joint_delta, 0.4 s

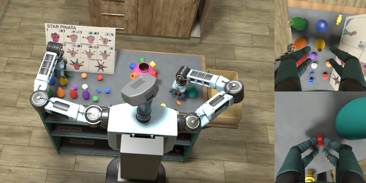R joints 113 56 -125 122 -88 70 -3, 399 -214 889, 0 0 -100, -44 -90 0, 14, tips 19 -15 131, 19 15 131, -19 13 131, -19 -13 131. L joints 104 84 -96 93 -88 98 13, 430 488 997, 0 0 -100, 100 8 0, 48, tips 19 32 131, 19 -32 131, -19 -32 131, -19 32 131. Torso joints 675. Base. Camera -635 45 2566, 53 -1 -85, 5 -100 4

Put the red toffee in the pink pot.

R530507525503543539494486t500506497i500490496m500492496r500508497 L500500500500500500500499i500499500m500499500r500501500
